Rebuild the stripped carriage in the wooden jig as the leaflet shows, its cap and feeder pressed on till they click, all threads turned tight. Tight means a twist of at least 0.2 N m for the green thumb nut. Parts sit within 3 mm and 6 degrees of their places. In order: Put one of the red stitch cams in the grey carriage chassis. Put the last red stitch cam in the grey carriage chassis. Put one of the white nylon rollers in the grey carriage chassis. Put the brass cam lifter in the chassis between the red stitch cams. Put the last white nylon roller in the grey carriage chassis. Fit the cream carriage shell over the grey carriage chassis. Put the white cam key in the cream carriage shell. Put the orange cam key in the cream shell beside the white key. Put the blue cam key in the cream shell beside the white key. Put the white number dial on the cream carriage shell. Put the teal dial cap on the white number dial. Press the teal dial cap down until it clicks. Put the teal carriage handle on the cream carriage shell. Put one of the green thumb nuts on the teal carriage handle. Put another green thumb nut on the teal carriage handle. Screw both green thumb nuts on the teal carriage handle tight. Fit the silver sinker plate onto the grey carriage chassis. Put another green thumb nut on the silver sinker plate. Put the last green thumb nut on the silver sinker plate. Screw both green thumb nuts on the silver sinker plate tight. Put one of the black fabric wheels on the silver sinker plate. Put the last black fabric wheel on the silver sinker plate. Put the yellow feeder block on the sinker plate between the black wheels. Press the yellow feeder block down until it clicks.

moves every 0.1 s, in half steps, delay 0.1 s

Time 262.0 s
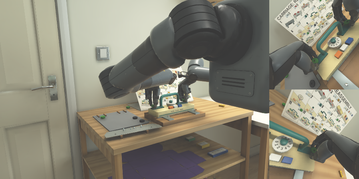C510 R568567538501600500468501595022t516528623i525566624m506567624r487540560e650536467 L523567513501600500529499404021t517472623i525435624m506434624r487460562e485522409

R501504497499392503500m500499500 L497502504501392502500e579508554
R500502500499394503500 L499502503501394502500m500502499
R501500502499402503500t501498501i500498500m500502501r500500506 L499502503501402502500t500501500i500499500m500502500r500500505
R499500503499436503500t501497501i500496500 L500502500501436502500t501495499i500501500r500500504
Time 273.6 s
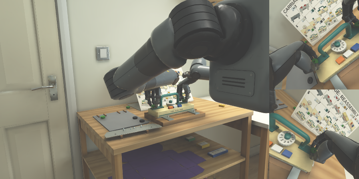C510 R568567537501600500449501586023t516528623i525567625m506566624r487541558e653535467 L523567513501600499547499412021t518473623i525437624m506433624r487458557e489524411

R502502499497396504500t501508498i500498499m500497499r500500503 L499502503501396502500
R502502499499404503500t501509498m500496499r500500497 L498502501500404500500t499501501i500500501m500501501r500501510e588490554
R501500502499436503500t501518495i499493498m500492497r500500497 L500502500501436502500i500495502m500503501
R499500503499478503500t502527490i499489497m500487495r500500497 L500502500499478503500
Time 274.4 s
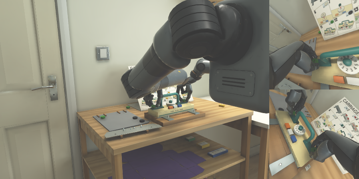C510 R568567537501600499414501551016t518532623i525563623m506565624r487540559e659526470 L523567514500600500583500445018t518471623i525437624m506435624r487460566e502525419

R499502503502606499500 L499502498498606501500t502471488i499514495m500515494r500500497
R500502504502606499500 L497502499497606499500t502472489r500500497
R502502504502606499500t502526489r500501499 L496502500499606498500t502474490i499512496r500500497e445462472
R502500504502602499500 L494500501500600500500t502475490i499511496m500514494r500500497
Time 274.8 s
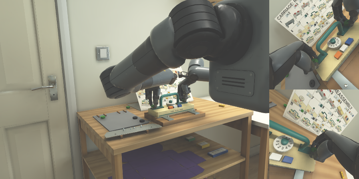C510 R567567537499600500485500599016t517532623i525563623m506565624r487541557e651535468 L524567513500600499510499401015t518469623i525439624m506436624r487459562e486522410

R504500503502568499500 L494500501502566499500t501477491i499509497m500512495
L495500503t500479492i499508497m500511496r500499497
Rt502525490i499492497 L496500504500504500500t500480493m500510496
R503500501499500498500
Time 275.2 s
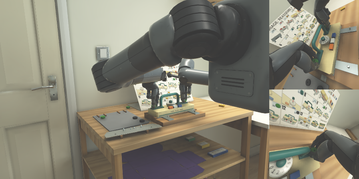C510 R567567538499600500525500597016t517532623i525563623m506565624r486542556e639539468 L524567513500600500471500404016t518470623i525439624m506436624r487459558e481517408

Lt499480494i499507498r500499499
L495500503m500509497
Rt501520493i500494498m500488495 Lt499484495i500506498m500507497
Rt500508498i500498499m500495498 L495500503500500500500t500494498i500503499m500503499
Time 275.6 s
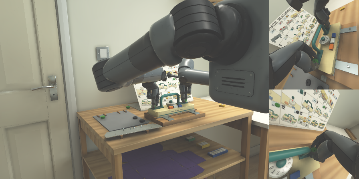C510 R568567538500600500526500597016t517532623i525563623m506565624r486542556e639539468 L524567513500600500471500404017t518470623i525439624m506436624r487458557e481517408

R503500501500496500500t500499500i500501500m500501500 L496500502500498500500t501500500i500500499m500500499r500501500
R503502501500464500500t500499500i500501500m500501500 L496502502500464500500t501501500i500499500m500499500
R502502499498424501500i500501500m500502500 L498502501500424500500t500501500i500498500m500498500
R501502497498400501500t500501499i500501500m500501500 L501502502500404500500t500501500
R502504499498396501500e578460503 L500504504501400502500e547524530
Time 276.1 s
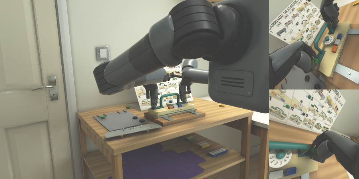C510 R568567538500600500500500600021t517528623i525564623m506567625r486542556e646537468 L523567513500600499498499400021t519473624i525436624m506434624r487459557e483520408

R502504499498396501500m500499500 L500504504503398501500
R499502498499396503500i500499500 L497502504503398501500
R499502498499396503500t499499501i500503502r500498507 L499502503500398500500e581502553
R503500501499400503500t499502500i500503501m500498499r500498510 L501502502500402500500t498499500i500500501m500502500r500501510
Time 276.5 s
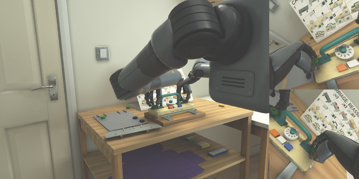C510 R568568537501600500431501572022t518528623i525565623m506567625r486542556e658529469 L523567513501600500567500426023t519474624i525436624m506433624r487459557e495525415

R501500502497432504500t500513497i500498499m500494498r500499506 L501502502501434502500i500503501m500505500
R498502501499468503500t502523492i499490497m500490496r500501500 L500504500499470503500
R495500498501488502500t503528489i499488496m500488495r500500497 Lt500499500i500504500m500501500
Rm500487495r500500497 Lt501488497i500504498m500504498r500500499
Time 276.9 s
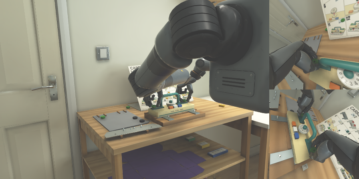C510 R569568538501600500405501530018t518530623i525565623m506565624r487541564e658523473 L523568514500600500594500467021t517474624i525437625m506436625r487460566e508525423

R496500497499498503500t502527490i499489497m500486495r500500497 L502502499500500500500t502477493i499509496m500509496r500500497
Rr500500497 Lt502477493i499510496
Rm500486494 Li499511497m500510496r500500497
Rt502527489r500501497 Lr500500497
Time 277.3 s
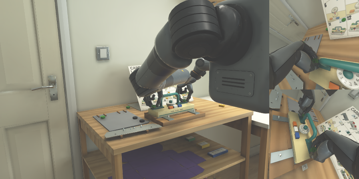C510 R569568538501600500404501529017t518531623i525564624m506564624r487541560e658523473 L523568514500600500595500468017t517470623i525438624m506436624r487460564e508525423

Lr500500497
Lr500500497
hold
L496500497r500499497
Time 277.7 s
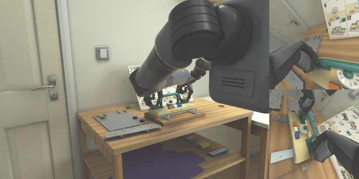C510 R568568537501600500404501529017t518531623i525563624m506564624r487542557e658523473 L523568514500600500595500467017t517470623i525438625m506436624r487460561e508525423

hold
hold
R497500499r500501499 Lt503476492i499512496m500512495r500499499
Lt503473490i499513495m500513494
R497500499500508500500 L499500498500508500500t504470488i499514494m500514493r500499499
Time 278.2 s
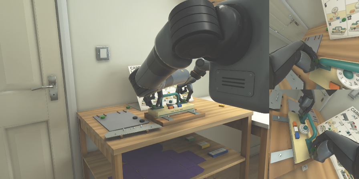C510 R568568537500600500404500529017t518531623i525564624m506564624r487542557e658523473 L523568513500600500595500467017t517471623i525438625m506436624r487458557e508525423

R497500499500524500500 L498500496500524500500
R497500499502536499500 L498500496498536501500
R496500500503542501500 L498500496498542501500m500514494e456494480
R496500500501544502500 L498500496500544500500
